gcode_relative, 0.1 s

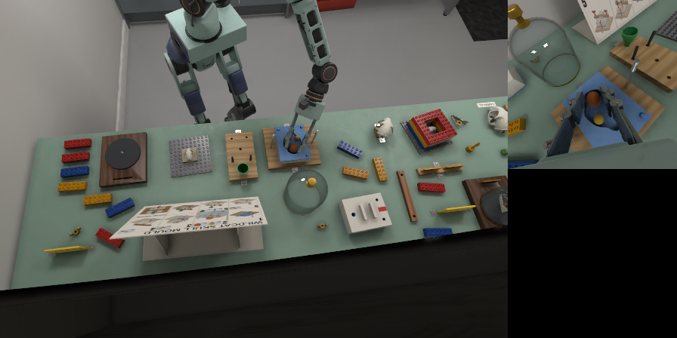R 621 67 71, 40 -56 -73, -81 -59 0, 39. Base. Camera 932 -335 1028, -30 21 -93, 52 86 3

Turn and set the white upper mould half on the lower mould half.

G91 G1 X0.0 Y-0.1 Z2.9
